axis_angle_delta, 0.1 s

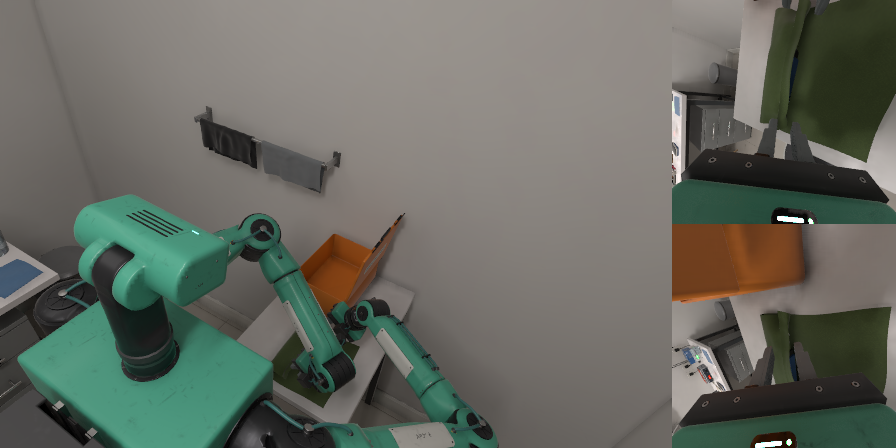R 559 -58 69, 0 62 -78, 1 -78 -62, 30. L 398 -63 70, 21 60 -77, 0 -79 -62, 20. Base. Camera -138 -368 1063, 72 33 -61, 49 -87 10

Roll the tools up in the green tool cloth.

right position: 0.0 0.0 0.2; rotation: -0.99 -0.13 0.01 0.5
left position: 0.0 0.2 0.3; rotation: -0.96 0.09 0.25 1.0
base: 0.0 0.0 0.0
